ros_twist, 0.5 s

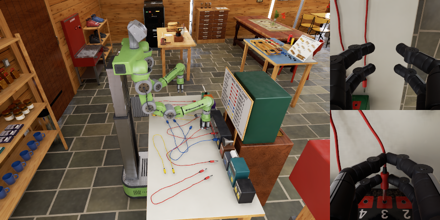R 540 -113 844, -4 0 -100, -4 100 0, 0, tips 18 -2 146, 18 7 147, -18 10 145, -18 -12 145. L 399 412 903, 0 0 -100, 0 100 0, 30, tips 18 23 147, 18 -23 147, -18 -23 147, -18 23 147. Base. Camera 186 -1363 1918, 2 82 -57, 100 -5 -3

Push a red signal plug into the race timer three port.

right_twist: {linear: {x: 0.019, y: 0.001, z: 0.001}, angular: {x: 0.00, y: -0.01, z: 0.01}}
right_gripper: {position: 0.000}
right_thumb: {thumb_x: 0.000, thumb_y: 0.000, thumb_z: 0.000}
right_index: {index_x: 0.000, index_y: 0.000, index_z: 0.000}
right_middle: {middle_x: 0.000, middle_y: 0.000, middle_z: 0.000}
right_ring: {ring_x: 0.000, ring_y: 0.000, ring_z: 0.000}
left_twist: {linear: {x: 0.000, y: 0.000, z: 0.000}, angular: {x: 0.00, y: 0.00, z: 0.00}}
left_gripper: {position: 0.030}
left_thumb: {thumb_x: 0.000, thumb_y: 0.000, thumb_z: 0.000}
left_index: {index_x: 0.000, index_y: 0.000, index_z: 0.000}
left_middle: {middle_x: 0.000, middle_y: 0.000, middle_z: 0.000}
left_ring: {ring_x: 0.000, ring_y: 0.000, ring_z: 0.000}
cmd_vel: {linear: {x: 0.000, y: 0.000}, angular: {z: 0.000}}
